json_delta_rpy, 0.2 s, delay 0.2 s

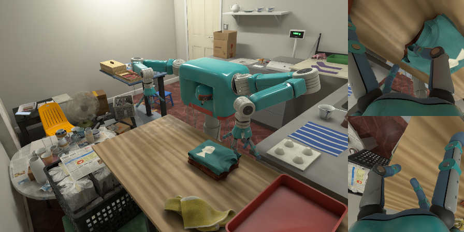R 334 -241 146, 0 -1 -100, 26 97 -1, 30, tips 0 -22 124, 90 0 114, 0 21 123, -96 0 109. L 314 461 140, 0 -1 -100, 100 -6 0, 44, tips 0 28 123, 98 0 107, 0 -30 123, -98 0 106. Base. Camera 1027 943 760, -53 -71 -46, -78 62 -7

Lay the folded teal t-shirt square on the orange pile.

{"left": {"position": {"x": -1.9, "y": 6.0, "z": -2.0}, "rotation": {"roll": 0.1, "pitch": 0.2, "yaw": 3.2}}}
